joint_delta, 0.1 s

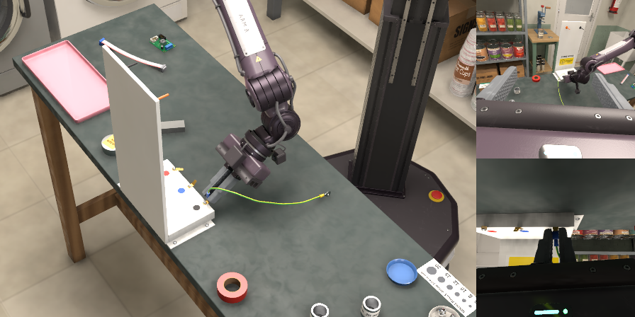R joints 60 54 -96 87 -40 -64 151, 553 -407 43, 50 -59 -64, 72 69 -8, 9. L joints 23 47 1 118 -63 19 -114, 488 112 432, 33 -93 -16, -94 -34 4, 110. Torso joints 810. Camera 1581 -220 1242, -69 -9 -72, -16 99 2

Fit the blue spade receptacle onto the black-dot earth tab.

R523539427529644557475491 L505499496496500499500500 T499
